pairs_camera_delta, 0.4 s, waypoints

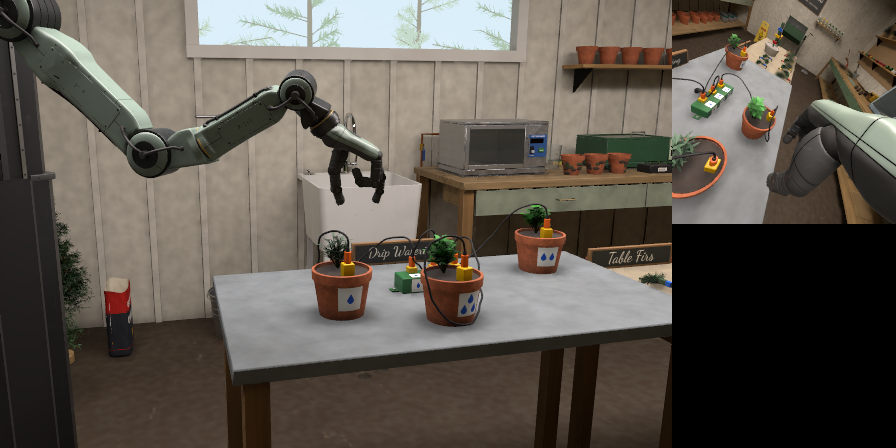R 48 -60 1328, 2 95 30, 99 -5 10, 38, tips 19 17 148, 19 95 150, 8 53 89, -14 48 80. Base. Camera 543, 0 -98 -21

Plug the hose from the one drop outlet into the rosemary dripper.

done
